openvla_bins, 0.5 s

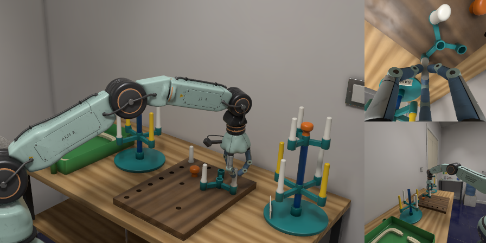R 172 166 1497, 3 90 43, 47 -39 79, 11, tips 0 -13 145, 10 7 145, -13 7 146. Base. Camera 821, 2 -93 -38

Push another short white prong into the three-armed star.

124 104 126 129 129 130 59 128 119 129 138 133 130 120 132 129 128 128 128
